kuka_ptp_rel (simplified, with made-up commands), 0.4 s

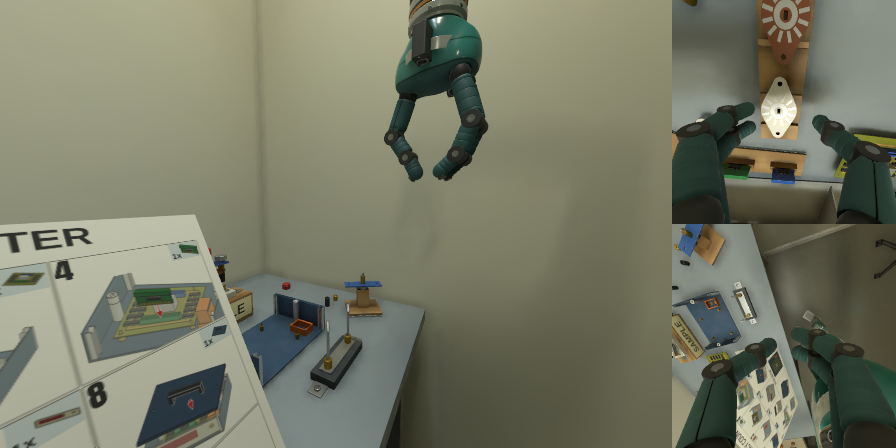R joints 105 71 -67 103 -69 102 28, 422 -213 321, 0 1 -100, -86 -51 0, 15, tips 0 -17 145, 12 16 147, -12 16 147. L joints 87 69 -93 87 -82 68 -10, 499 338 53, 0 1 -100, 71 -70 -1, 64, tips 0 41 145, 12 -40 146, -12 -40 146. Torso joints 483. Base. Camera 196 -27 282, 95 -29 -11, -29 -96 0

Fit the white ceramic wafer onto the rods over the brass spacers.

R: GRIP(16.1)
L: PTP_REL {A1 -1.84, A2 0.10, A3 -0.36, A4 0.54, A5 -0.89, A6 -1.94, A7 -0.18}
L: GRIP(64.2)
